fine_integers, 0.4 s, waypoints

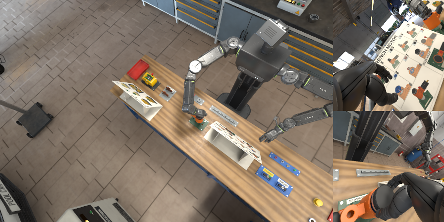R 532 -125 190, 0 0 -100, -62 78 0, 53, tips 13 5 105, 20 71 105, 5 70 105, -9 35 47, -18 35 43. L 414 341 217, 34 0 -94, -87 38 -31, 34, tips 12 -16 104, 20 -62 106, 6 -62 105, -9 -34 55, -18 -33 50. Base. Camera 967 95 1548, -20 -31 -93, -65 75 -12
53243,-12456,18989,-10350,29616,-4,5292,1286,505,10482,1979,7072,10531,509,7042,10505,-876,3510,4709,-1804,3469,4306,41391,34124,21678,-15855,23576,-2739,3357,1213,-1616,10402,1972,-6246,10583,574,-6220,10511,-865,-3400,5519,-1766,-3287,4989,0,0,0

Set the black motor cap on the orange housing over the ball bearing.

53297,-12213,17660,-10379,29691,71,3807,1373,2413,10339,1890,6138,10454,511,6102,10330,-849,3484,4722,-1765,3474,4315,41326,34159,21721,-15853,23572,-2735,3374,1204,-1603,10401,1969,-6250,10581,572,-6224,10508,-869,-3398,5511,-1734,-3290,5006,2,2,0
